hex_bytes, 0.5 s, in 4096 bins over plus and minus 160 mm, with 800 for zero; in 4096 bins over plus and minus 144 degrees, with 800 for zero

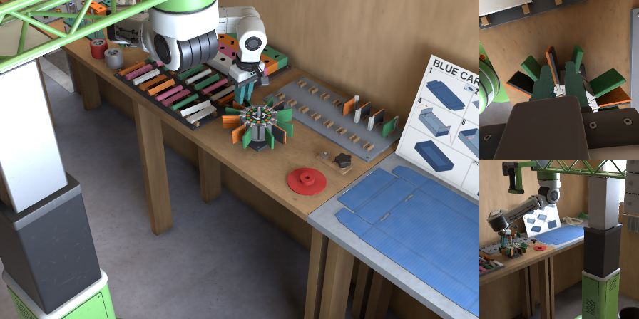R -3 1064 1510, -11 98 14, 76 0 64, 18. Base. Camera 1161, -1 65 76, 100 1 0

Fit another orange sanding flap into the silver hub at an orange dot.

4F2D2F7567AE8009CCBED800800800
